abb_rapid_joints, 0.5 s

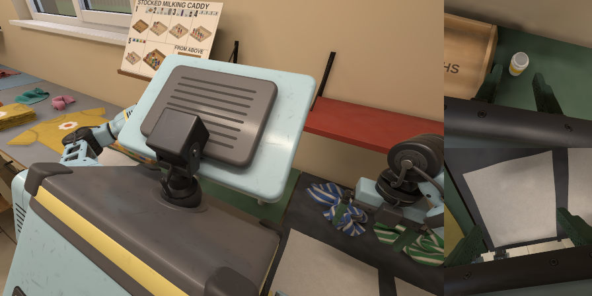R joints 158 71 -90 124 -62 109 -122, 373 -327 204, 0 0 -100, 0 -100 0, 110. L joints 105 62 -60 103 -120 72 38, 647 377 86, 64 0 -76, 0 -100 0, 46. Torso joints 286. Base. Camera -35 -173 607, 72 39 -57, 50 -86 5
T_ROB_R: MoveAbsJ [158.0,70.6,-89.9,123.9,-62.1,109.2,-121.8], vmax, fine, tool0;
T_ROB_R: g_MoveTo 110.0;
T_ROB_L: MoveAbsJ [104.8,62.3,-60.1,102.6,-120.5,71.5,38.0], vmax, fine, tool0;
T_ROB_L: g_MoveTo 45.8;
Set_torso [285.6];
Set_base [0.0,0.0,0.0];

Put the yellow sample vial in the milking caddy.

T_ROB_L: MoveAbsJ [103.3,58.8,-61.0,96.9,-122.6,68.4,36.3], vmax, fine, tool0;
